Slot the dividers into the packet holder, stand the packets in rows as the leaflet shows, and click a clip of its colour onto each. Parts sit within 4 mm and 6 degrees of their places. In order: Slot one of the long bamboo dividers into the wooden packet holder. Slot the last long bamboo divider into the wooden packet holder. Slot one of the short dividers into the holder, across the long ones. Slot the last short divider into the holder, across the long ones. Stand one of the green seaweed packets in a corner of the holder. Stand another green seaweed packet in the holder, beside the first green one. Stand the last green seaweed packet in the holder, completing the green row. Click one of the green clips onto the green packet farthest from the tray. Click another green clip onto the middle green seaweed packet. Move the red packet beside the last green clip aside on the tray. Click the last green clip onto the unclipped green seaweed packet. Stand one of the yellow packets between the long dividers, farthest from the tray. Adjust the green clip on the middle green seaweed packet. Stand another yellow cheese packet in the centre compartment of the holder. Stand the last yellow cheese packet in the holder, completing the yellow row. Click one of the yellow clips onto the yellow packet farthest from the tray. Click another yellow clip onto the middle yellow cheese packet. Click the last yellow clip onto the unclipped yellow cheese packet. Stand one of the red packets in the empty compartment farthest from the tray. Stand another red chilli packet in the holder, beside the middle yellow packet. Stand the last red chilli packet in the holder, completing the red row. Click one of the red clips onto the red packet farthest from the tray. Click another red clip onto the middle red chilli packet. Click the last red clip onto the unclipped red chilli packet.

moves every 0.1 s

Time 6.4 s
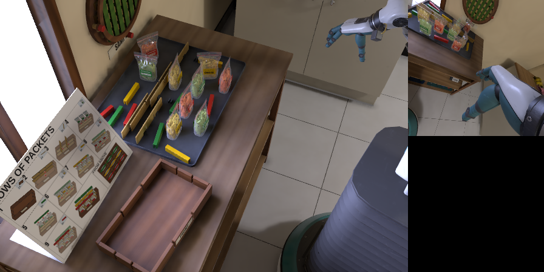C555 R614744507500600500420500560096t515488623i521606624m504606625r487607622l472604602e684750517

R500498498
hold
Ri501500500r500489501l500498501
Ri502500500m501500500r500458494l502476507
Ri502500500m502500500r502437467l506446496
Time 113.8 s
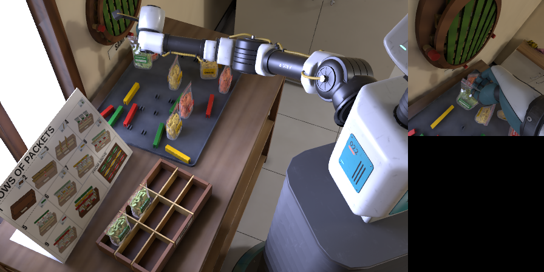C555 R446755529474597502498497600000t517545622i521559624m504556621r490540567l478539560e535716473

R496500444501481499500
R497500442501480499500
R500501441501480499500
R501501442500481499500
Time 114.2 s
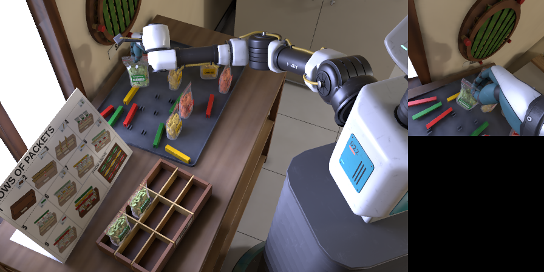C555 R444756507475597498472495596000t517545622i521559624m504556621r490540567l478539560e545717478

R503501441500481499500
R505501442500481500500
R507500442500481500500
R509500443499481500500
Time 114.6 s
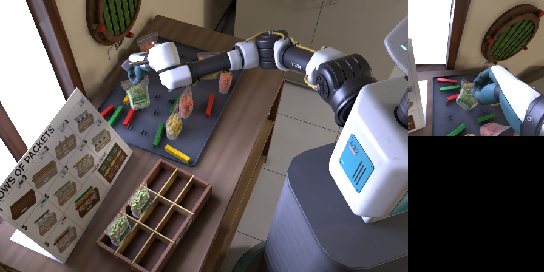C555 R446758484477597493448494585000t517545622i521559624m504556621r490540567l478539560e551718480

R510500442499481500500
R512499442500481500500
R514498443500482500500
R516498444499482500500
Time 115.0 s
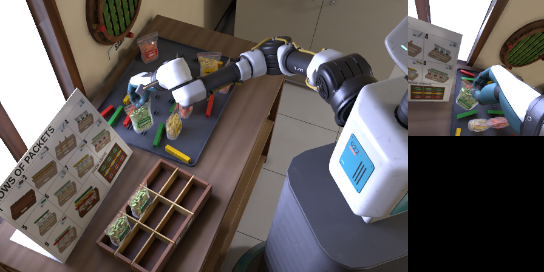C555 R451758460480597487428494569000t517545622i521559624m504556621r490540567l478539560e554723478

R517498445499482500500
R518496445499481501500
R520495445499481501500
R522495447499482501500
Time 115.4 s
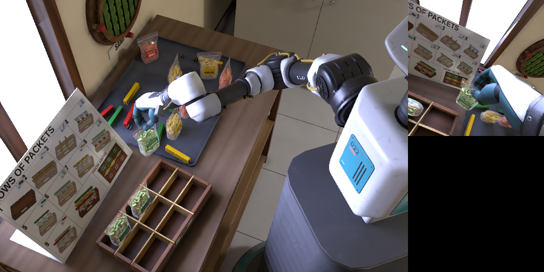C555 R458757439483597482413494548000t517545622i521559624m504556621r490540567l478539560e558733471

R522495449498483501500
R520497455498485501500
R514507470499490501500
R507517485500495500500
